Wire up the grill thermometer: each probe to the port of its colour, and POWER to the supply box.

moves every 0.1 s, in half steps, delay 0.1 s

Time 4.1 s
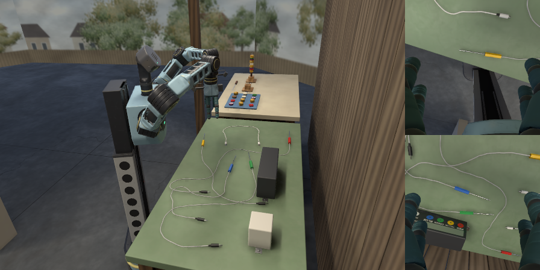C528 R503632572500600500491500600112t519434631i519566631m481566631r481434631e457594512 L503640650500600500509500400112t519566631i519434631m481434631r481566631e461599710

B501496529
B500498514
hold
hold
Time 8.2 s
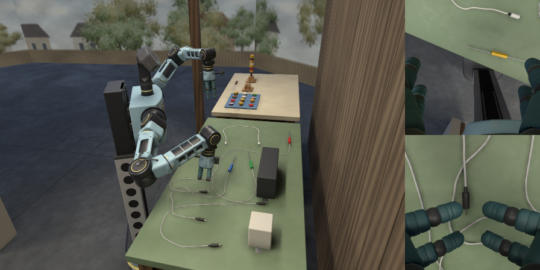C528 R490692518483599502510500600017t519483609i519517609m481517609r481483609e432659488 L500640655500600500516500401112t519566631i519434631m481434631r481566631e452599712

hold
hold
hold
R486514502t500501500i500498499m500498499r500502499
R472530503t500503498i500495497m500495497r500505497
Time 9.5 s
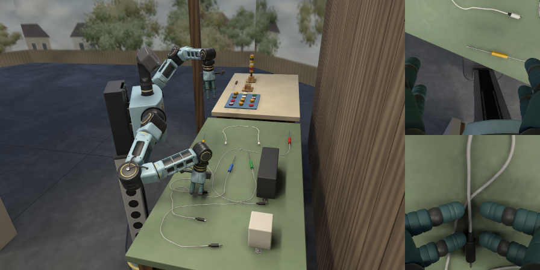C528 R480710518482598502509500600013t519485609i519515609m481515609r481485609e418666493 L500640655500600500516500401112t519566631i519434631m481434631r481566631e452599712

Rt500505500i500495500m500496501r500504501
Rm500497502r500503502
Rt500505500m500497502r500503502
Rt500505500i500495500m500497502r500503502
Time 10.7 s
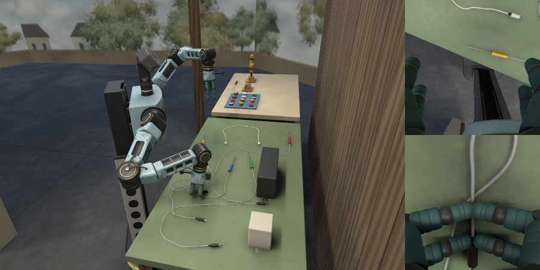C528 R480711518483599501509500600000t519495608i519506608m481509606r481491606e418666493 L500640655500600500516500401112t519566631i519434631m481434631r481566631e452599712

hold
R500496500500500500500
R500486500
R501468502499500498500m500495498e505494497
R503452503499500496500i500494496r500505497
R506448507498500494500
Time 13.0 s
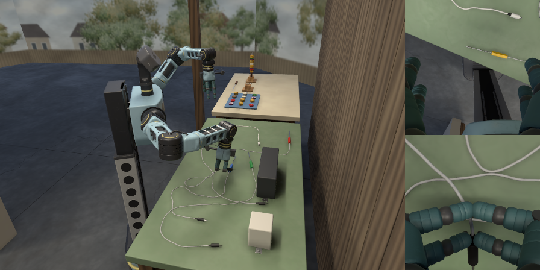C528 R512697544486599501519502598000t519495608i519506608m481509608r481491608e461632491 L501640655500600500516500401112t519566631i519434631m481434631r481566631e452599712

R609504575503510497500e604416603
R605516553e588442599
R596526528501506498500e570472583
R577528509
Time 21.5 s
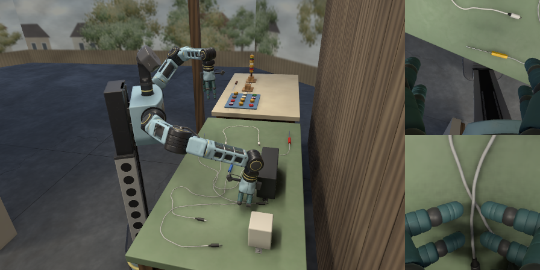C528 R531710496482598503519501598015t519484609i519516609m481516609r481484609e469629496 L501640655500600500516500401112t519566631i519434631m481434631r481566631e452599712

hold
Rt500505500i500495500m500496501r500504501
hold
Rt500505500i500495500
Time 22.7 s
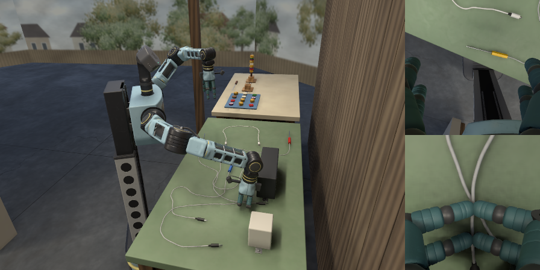C528 R531711496484599503519501598000t519495611i519507611m481507608r481493608e469629496 L500640655500600500516500401112t519566631i519434631m481434631r481566631e452599712

Rt500503497i500497497m500500501r500500501
Rt500510491i500486487m500490492r500510492
Rt500516484i500478476m500482482r500518482
Rt500519479i500474468m500478475r500523475
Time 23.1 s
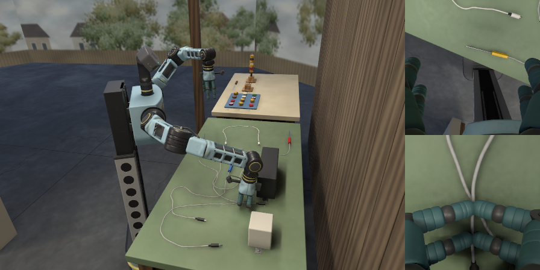C528 R531711496484599503519501598000t519496611i519507611m481506607r481493607e469630496 L500640655500600500516500401112t519566631i519434631m481434631r481566631e452599712

Rm500479477
Rr500521477
hold
R493504498
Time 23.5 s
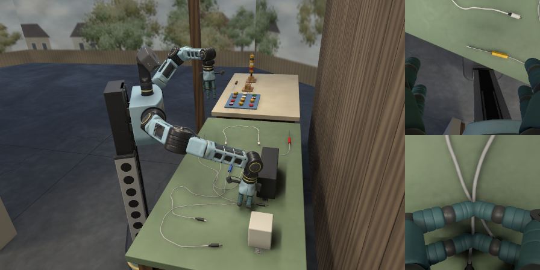C528 R531711496484599503519501598000t519496610i519506610m481505607r481494607e469630496 L500640655500600500516500401112t519566631i519434631m481434631r481566631e452599712

R488498495
R477492492
R467488486t500518481
R458488482
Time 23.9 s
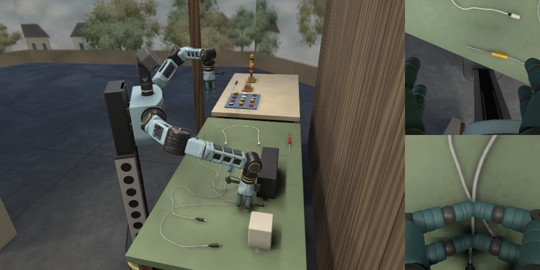C528 R529710495483599503519501598000t519496610i519506610m481505607r481494607e467630495 L501640655500600500516500401112t519566631i519434631m481434631r481566631e452599712

R451494478t500516483i500477473m500481480r500520480
R451502480t500514487i500479479m500484485r500517485
R458508482501498502500
R468508488t500516485i500478476m500482482r500518482
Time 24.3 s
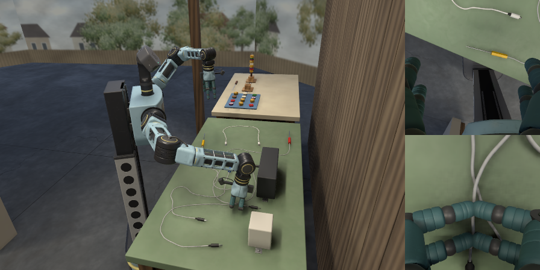C528 R521710492483599503519500598000t519496610i519506611m481505608r481494608e456638489 L501640655500600500516500401112t519566631i519434631m481434631r481566631e452599712

hold
Rt500514488i500480481m500485486r500515486
R496502499t500511490i500484485m500488490r500512490
Rt500510491i500484486m500489491r500511491
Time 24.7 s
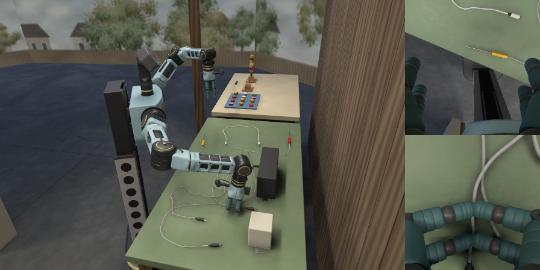C528 R519710491483598503518500598000t519496610i519506611m481505608r481494608e454641488 L501640655500600500516500401112t519566631i519434631m481434631r481566631e452599712

Ri500484487
hold
Rt500511491
hold
R496500501
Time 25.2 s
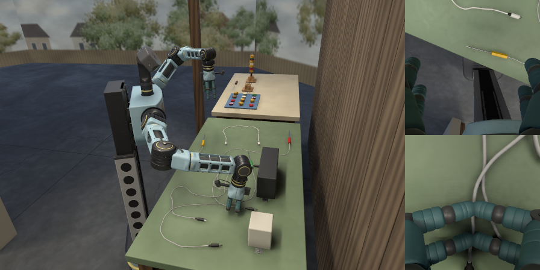C528 R519710491482598503518500598000t519496610i519506611m481506608r481494608e454640488 L501640655500600500516500401112t519566631i519434631m481434631r481566631e452599712

hold
hold
Ri500484486
hold
hold
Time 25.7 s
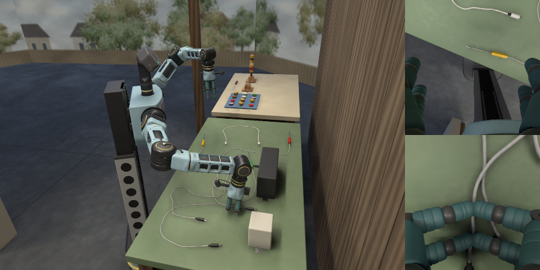C528 R519710491482598503518500598000t519496610i519506611m481506608r481494608e454641488 L501640655500600500516500401112t519566631i519434631m481434631r481566631e452599712

Rt500509491i500485487m500490491r500510491
Rt500501495i500494493m500497496r500503496
Rt500491498i500506497m500507500r500493500
Rt500488499i500511499m500511501r500489501
Rt500489501m500512502r500488502
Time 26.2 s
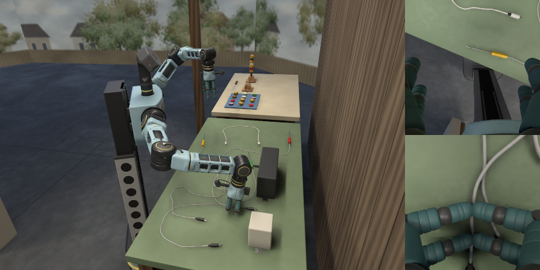C528 R519711491482598503518500598000t519492608i519508608m481508607r481491607e454641488 L501640655500600500516500401112t519566631i519434631m481434631r481566631e452599712

Rr500493502
Rm500506501r500495501
Rm500504501r500497501
hold
hold
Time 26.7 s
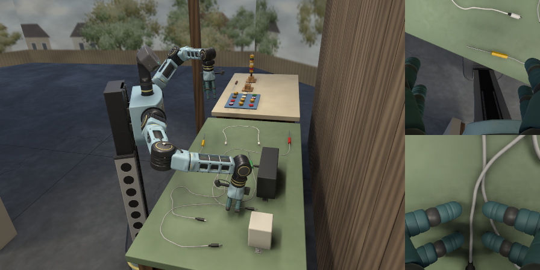C528 R519710491483598503518500598018t519483609i519517609m481518608r481482609e453641488 L500640655500600500516500401112t519566631i519434631m481434631r481566631e452599712

R498492501
R498474501
R510452497499502496500m500500501r500500501
R533434491497506490500m500498500r500501500
R552436486498508484500r500502500
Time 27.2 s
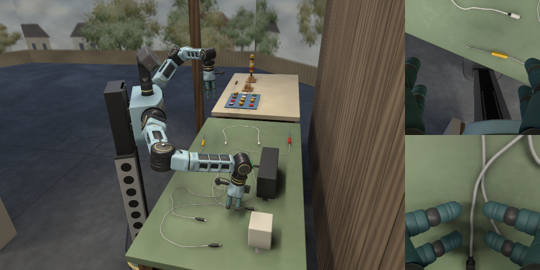C528 R519707490483598503518500598018t519483609i519517609m481519609r481481609e453642488 L501640655500600500516500401112t519566631i519434631m481434631r481566631e452599712

R564456483496508485500e535450514
R556478485496506486500e533462514
R535492491497504490500e523474510
Re509490504
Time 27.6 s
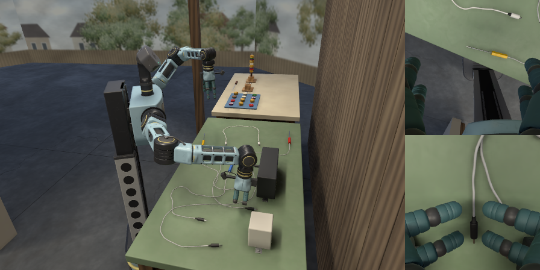C528 R529699488491600502523500597018t519483609i519517609m481518609r481483609e458635490 L501640655500600500516500401112t519566631i519434631m481434631r481566631e452599712

hold
hold
hold
R493522504500498500500
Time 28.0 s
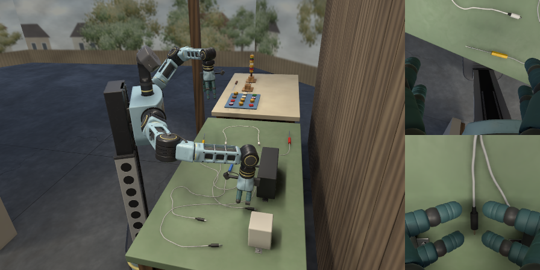C528 R531698487493600501524500597018t519483609i519517609m481517609r481483609e459633490 L501640655500600500516500401112t519566631i519434631m481434631r481566631e452599712

R487542507
R485562506
R487566506500498500500
R492556502
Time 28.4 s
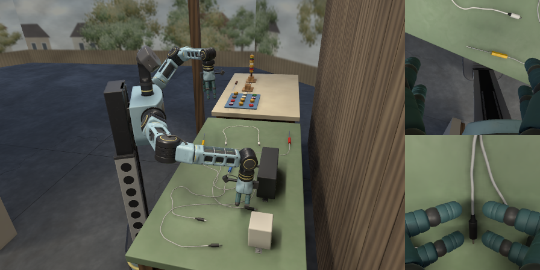C528 R529704488493600501523500597018t519483609i519517609m481517609r481483609e458635490 L501640655500600500516500401112t519566631i519434631m481434631r481566631e452599712

R496542501
R496524501
hold
Rr500499501
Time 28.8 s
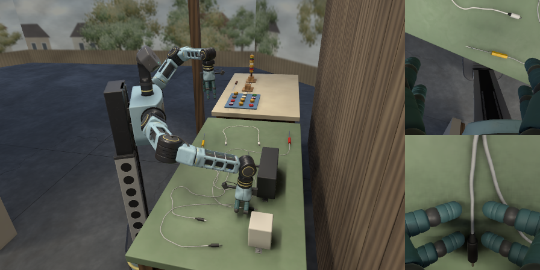C528 R529711488493600501522500598018t519483609i519517609m481517608r481484608e459635490 L500640655500600500516500401112t519566631i519434631m481434631r481566631e452599712

Rt500505500i500495500m500496501r500504501
hold
Rt500505500i500495500
R498508501t500505500i500495500m500497502r500503502
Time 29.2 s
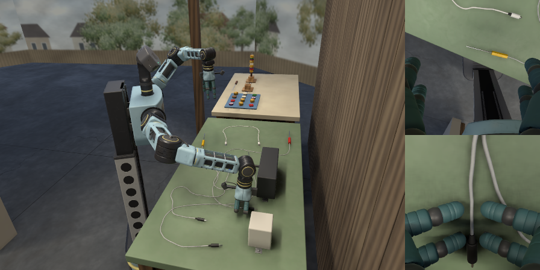C528 R529711488494600501522500598012t519486609i519514609m481514607r481486607e459635490 L500640655500600500516500401112t519566631i519434631m481434631r481566631e452599712

Rt500505500i500495500m500497502r500503502
Rt500505500i500495500m500497502r500503502
Rt500505500i500495500m500497502r500503502
Rt500500499i500499499m500501501r500499501
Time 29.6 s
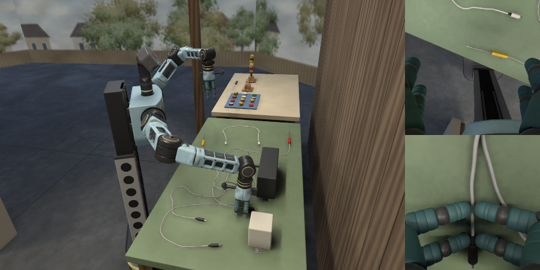C528 R529711488494600501522500598001t519492609i519509609m481510607r481490607e459635490 L500640655500600500516500401112t519566631i519434631m481434631r481566631e452599712

Rt500502499i500497498m500498500r500502500
Rt500504497i500494496m500495498r500505498
Rt500505497i500493496m500494498r500506498
Ri500494496
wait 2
R497494503
R498480509
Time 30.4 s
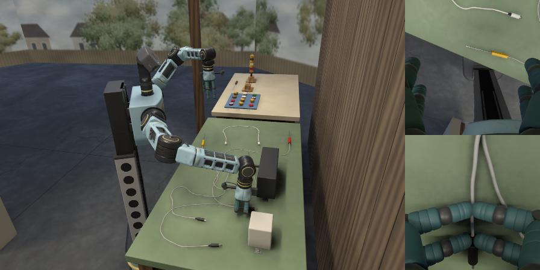C528 R529712488494600501522500598000t519494609i519507609m481509607r481491607e459635490 L500640655500600500516500401112t519566631i519434631m481434631r481566631e452599712

R500454516
R499430527i500494496
R479416539499502498500
R460418552
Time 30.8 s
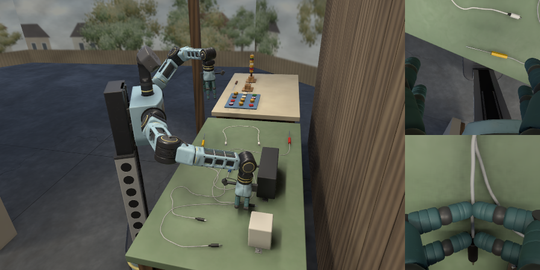C528 R529706490493600501522500598000t519494609i519507609m481509608r481491608e458635490 L501640655500600500516500401112t519566631i519434631m481434631r481566631e452599712

R455442578499502498500
R464470605499502498500
R484490626499502498500
R503500636499502496500e538432511
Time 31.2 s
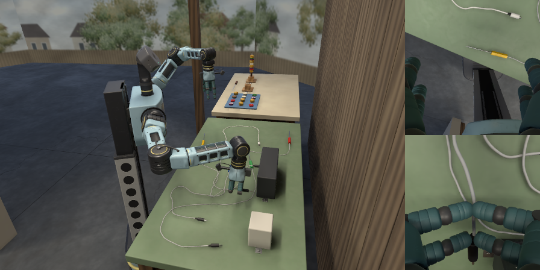C528 R524695502495600501523500597000t519494609i519507609m481509608r481491608e451644488 L500640655500600500516500401112t519566631i519434631m481434631r481566631e452599712

R514502639499504496500e556402522
R517504640e569400535
R520504644503504497500
R520506644503504495500
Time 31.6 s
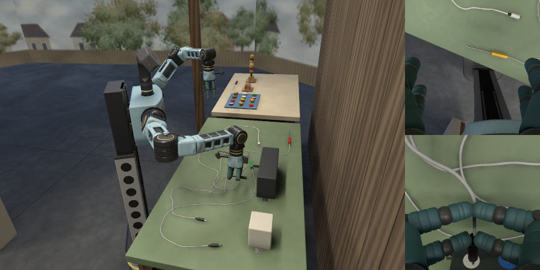C528 R525695524497600499525502597000t519494609i519507609m481509608r481491608e459631491 L501640655500600500516500401112t519566631i519434631m481434631r481566631e452599712

R520506644
R521506643503502495500
R525508640503502495500
R533512634e582472592
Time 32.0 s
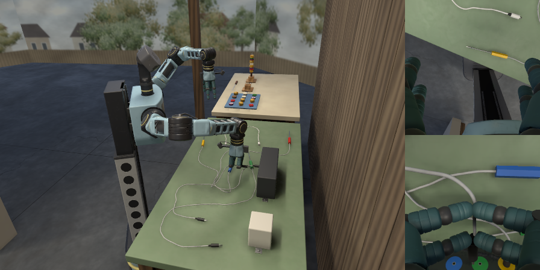C528 R529696547499600498527502596000t519494609i519507609m481509608r481491608e473618502 L501640655500600500516500401112t519566631i519434631m481434631r481566631e452599712

R549524607
R561536573
R561538536
R551534511501502498500
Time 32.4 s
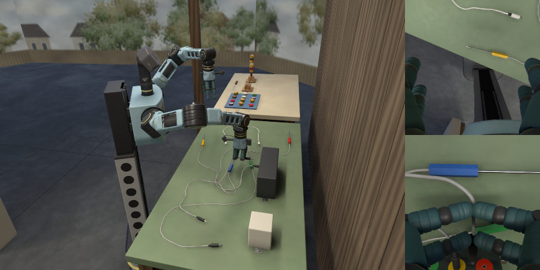C528 R537699565500600498527502596000t519494609i519507609m481509608r481491608e486614517 L501640655500600500516500401112t519566631i519434631m481434631r481566631e452599712

R531522500
hold
R504504499501500498500
hold
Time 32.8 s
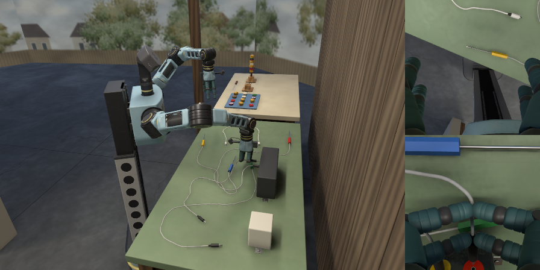C528 R543703566500600499528501596000t519494609i519507609m481509608r481491608e490617521 L501640655500600500516500401112t519566631i519434631m481434631r481566631e452599712

hold
R504500499
R508500498500498500500
R510500497
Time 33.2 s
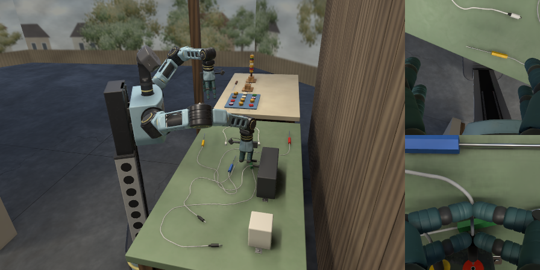C528 R544703566501600499528500596000t519494609i519507609m481509608r481491608e490617521 L501640655500600500516500401112t519566631i519434631m481434631r481566631e452599712

R510500497
R510500497
R510500497
R510500497
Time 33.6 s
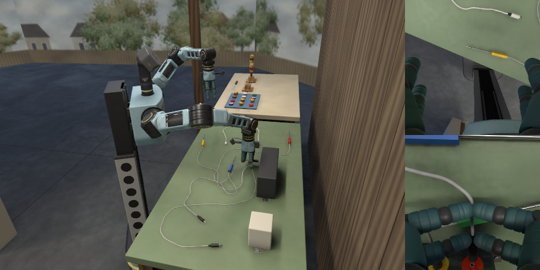C528 R546703566501600499527500596000t519494609i519507609m481509608r481491608e491617522 L501640655500600500516500401112t519566631i519434631m481434631r481566631e452599712

R509500496
hold
hold
R502500499
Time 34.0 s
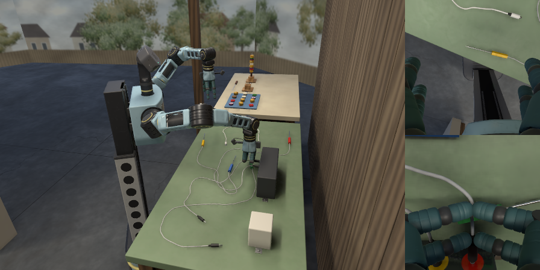C528 R547703565501600499527500596000t519494609i519507609m481509608r481491608e491618522 L500640655500600500516500401112t519566631i519434631m481434631r481566631e452599712

hold
hold
R506500498
R510500497
